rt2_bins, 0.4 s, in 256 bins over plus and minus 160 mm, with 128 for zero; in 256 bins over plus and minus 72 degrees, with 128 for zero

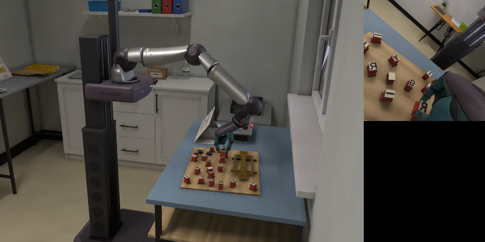R 570 -165 76, 0 0 -100, -100 -5 0, 6, tips 15 32 124, 16 61 125, 6 44 68, -10 40 60, -21 40 55. Base. Camera 750 -1660 750, -22 91 -34, 97 24 1

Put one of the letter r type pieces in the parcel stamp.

0 177 180 152 128 128 184 255 128 125 129 127 130 128 128 128 125 128 129 127 127 128 126 128 128 128
